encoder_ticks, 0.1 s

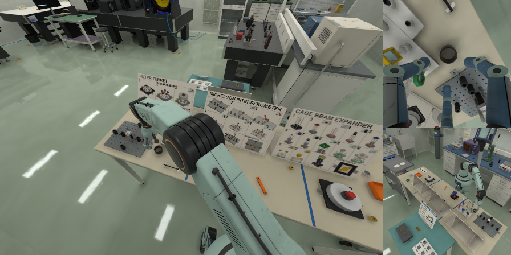R joints -58 55 60 -5 63 -49, 345 556 89, 0 -1 -100, -33 94 -1, 71, tips 0 -44 147, 37 22 147, -37 21 146. Torso joints 314. Base. Camera 41 236 699, 59 20 -78, 33 -95 0
1390,2679,2727,1995,2765,1486,71,0,-44,147,37,22,147,-37,21,146,314,0,0,2048

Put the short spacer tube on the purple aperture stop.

1388,2724,2709,1993,2731,1503,71,0,-44,147,37,22,146,-37,22,146,314,0,0,2048
